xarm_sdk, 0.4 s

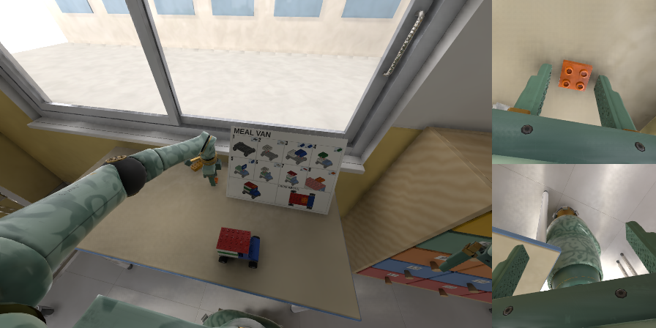R 295 -440 201, -16 1 -99, -76 -64 12, 110. L 605 260 18, 1 -1 -100, 98 21 1, 49. Base. Camera 162 16 614, 68 14 -72, 20 -98 0
right.set_servo_cartesian([295.5, -440.4, 201.4, 173.3, 6.0, -50.8])
right.set_gripper_position(850)
left.set_servo_cartesian([605.4, 260.2, 18.4, 179.6, 0.7, 102.4])
left.set_gripper_position(382)
base.move(0.0, 0.0, 0.0)

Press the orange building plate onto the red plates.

right.set_servo_cartesian([295.3, -440.5, 201.4, 173.3, 6.0, -50.8])
left.set_servo_cartesian([605.9, 260.0, 18.9, 179.5, 0.7, 102.4])
left.set_gripper_position(135)
base.move(0.1, -0.2, 0.0)
